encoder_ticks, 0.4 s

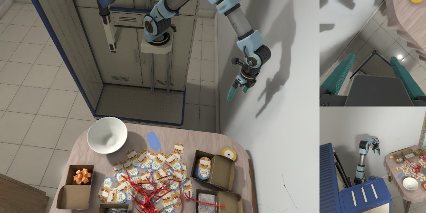R joints 39 31 0 95 1 55 14, 588 -481 186, 0 1 -100, -81 -59 0, 80. Torso joints 583. Camera 297 -1105 1003, -7 53 -85, 99 13 0
2495,2403,2044,3125,2056,2669,2204,80,583

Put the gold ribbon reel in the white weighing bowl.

2553,2518,2007,2955,2087,2720,2240,80,583
